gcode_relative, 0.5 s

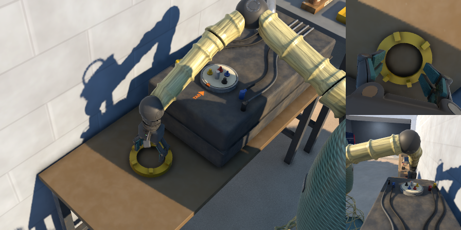R 742 -70 64, 0 0 -100, 99 -13 0, 92. Base. Camera 372 867 1349, 20 -65 -73, -94 -35 5

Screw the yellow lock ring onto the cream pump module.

G91 G1 X3.1 Y-6.5 Z-22.3 A0.0 B0.0 C-0.5 S92.4
